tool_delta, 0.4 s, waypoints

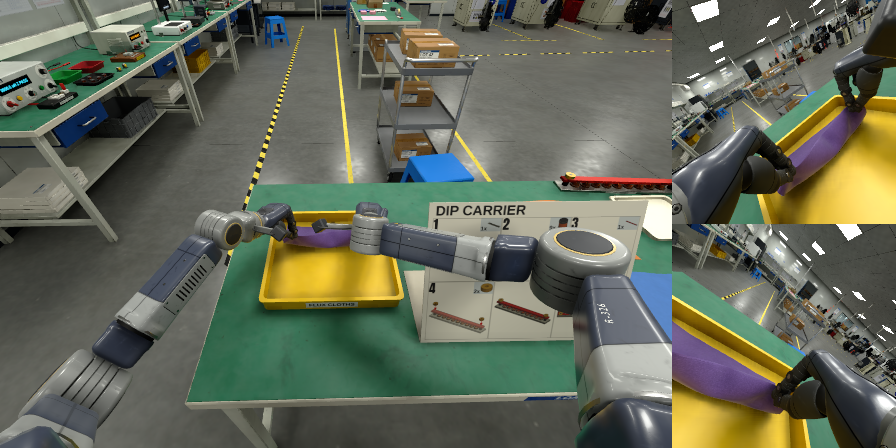R 72 543 552, 5 95 30, 13 -31 94, 0, tips 15 41 125, 23 44 124, 7 52 127, -10 43 56, -22 42 51. L -114 539 539, 28 93 23, -28 31 -91, 0, tips 14 -42 125, 22 -45 124, 6 -51 127, -10 -43 56, -22 -42 51. Base. Head 0 43. Camera 613, 0 68 73, 100 0 0

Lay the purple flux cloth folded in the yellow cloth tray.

R495461516500500500500t505540477i494486492m496477485r500500500l501499501 L507540520500500500500t507461478i495514492m497523485r500500500l500500500 B500500500 E501500
